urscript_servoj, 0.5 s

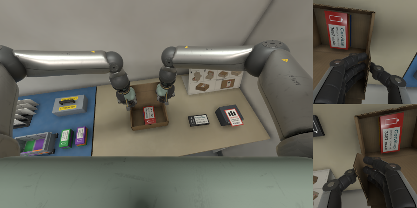R joints 82 17 -102 90 -73 -15 67, 531 -46 177, 12 1 -99, -9 100 0, 3, tips 0 -18 145, 23 6 145, 0 3 146, -23 12 146. L joints 83 34 -105 106 -72 -17 82, 496 157 181, 12 2 -99, -20 98 0, 1, tips 0 14 144, 23 -4 145, 0 -4 145, -23 -6 145. Torso joints 903. Base. Head 0 60. Camera 124 1 813, 50 0 -87, 0 -100 0
servoj([1.4270, 0.2957, -1.7876, 1.5706, -1.2668, -0.2537, 1.1756]) # right
rq_move(249) # right
set_thumb([0.000, -0.018, 0.145]) # right
set_index([0.023, 0.006, 0.145]) # right
set_middle([0.000, 0.003, 0.146]) # right
set_ring([-0.023, 0.012, 0.146]) # right
servoj([1.4564, 0.5956, -1.8330, 1.8451, -1.2590, -0.3029, 1.4318]) # left
rq_move(253) # left
set_thumb([0.000, 0.014, 0.144]) # left
set_index([0.023, -0.004, 0.145]) # left
set_middle([0.000, -0.004, 0.145]) # left
set_ring([-0.023, -0.006, 0.145]) # left
set_torso([0.903])
set_base([0.000, 0.000, 0.0000])
set_head([0.0011, 1.0464])

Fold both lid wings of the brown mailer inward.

servoj([1.4429, 0.2764, -1.8075, 1.5657, -1.2636, -0.2399, 1.2543]) # right
rq_move(255) # right
set_thumb([0.000, -0.007, 0.141]) # right
set_index([0.023, 0.003, 0.145]) # right
set_middle([0.000, -0.002, 0.144]) # right
set_ring([-0.023, 0.008, 0.144]) # right
servoj([1.4695, 0.5744, -1.8463, 1.8356, -1.2598, -0.2917, 1.5071]) # left
rq_move(255) # left
set_thumb([0.000, 0.007, 0.141]) # left
set_index([0.023, -0.001, 0.144]) # left
set_middle([0.000, -0.001, 0.144]) # left
set_ring([-0.023, -0.003, 0.144]) # left
